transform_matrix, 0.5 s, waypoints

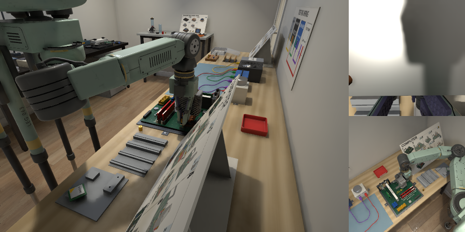R 636 78 61, 0 0 -100, 100 -2 0, 11. Base. Camera 824 -479 410, -32 80 -51, 93 37 1
matrix: 0.019 1.000 0.003 0.636 1.000 -0.019 0.001 0.078 0.001 0.003 -1.000 0.061; gripper: 0.011
base: 0.000 0.000 0.000

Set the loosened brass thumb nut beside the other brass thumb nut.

matrix: -0.363 0.932 0.002 0.636 0.932 0.363 0.002 0.077 0.001 0.003 -1.000 0.063; gripper: 0.007
